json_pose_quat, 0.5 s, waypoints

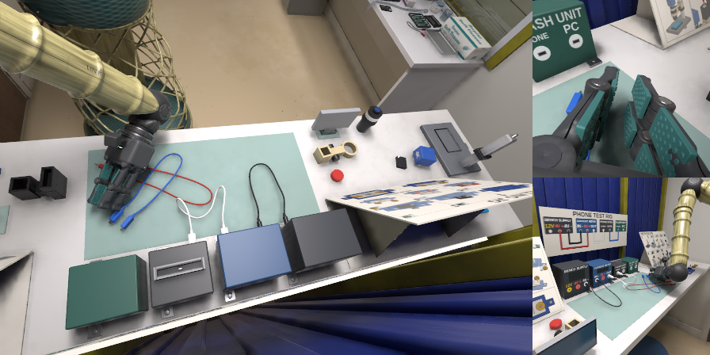R 660 -393 836, 37 -86 -35, -90 -24 -36, 18. Base. Camera 980 -389 1426, -17 45 -88, 73 65 20
{"arm": {"position": [0.660, -0.393, 0.836], "rotation": [0.215, 0.583, -0.579, 0.528], "gripper": 0.018}, "base": [0.000, 0.000, 0.000]}

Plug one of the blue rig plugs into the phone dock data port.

{"arm": {"position": [0.682, -0.388, 0.833], "rotation": [0.183, 0.622, -0.539, 0.537]}}
